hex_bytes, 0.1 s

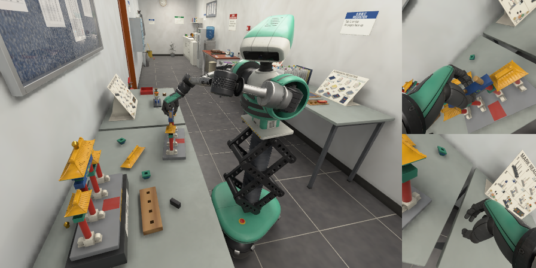R -209 589 1320, 1 100 0, -99 1 -13, 25, tips 15 27 124, 24 67 125, 7 66 125, -10 40 66, -21 39 59. L -162 463 1044, -1 100 -2, 100 1 9, 19, tips 14 -30 124, 23 -64 125, 6 -64 125, -10 -43 56, -22 -41 51. Base. Camera 672, 2 50 87, 100 -3 0

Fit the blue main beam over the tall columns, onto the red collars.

800800800800800800BE18008008008008008008008008008008008008008008008007FF81B800800800F42800800800800800800800800800800800800800800800800800800
